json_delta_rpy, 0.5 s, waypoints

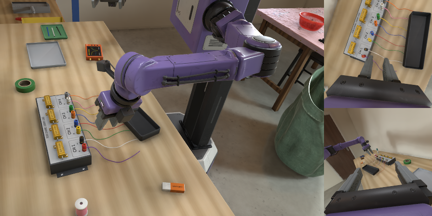R 445 -47 225, 32 94 -7, 93 -33 -15, 94. L 518 513 122, 23 -30 -93, -93 -34 -12, 30. Camera 605 1040 630, -32 -71 -63, -95 28 16

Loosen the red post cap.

{"right": {"position": {"x": 0.0, "y": 0.0, "z": 0.2}}, "left": {"position": {"x": 53.7, "y": 14.5, "z": -35.5}, "rotation": {"roll": 16.4, "pitch": 11.9, "yaw": -9.0}}}
